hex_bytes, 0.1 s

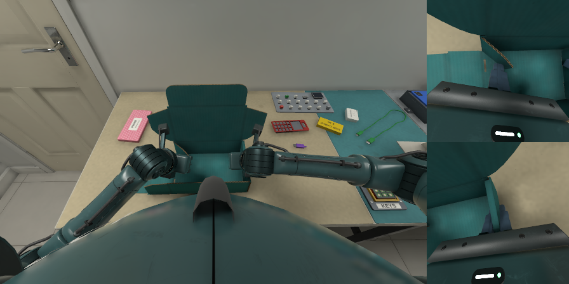R 99 511 322, -1 84 54, 100 -1 2, 9. L -103 502 315, 17 83 54, 97 -4 -25, 0. Base. Head 0 52. Camera 537, 0 79 62, 100 0 0

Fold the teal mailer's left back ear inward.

800800800800800800EFC7A273179073580F90DFFF800800800800800
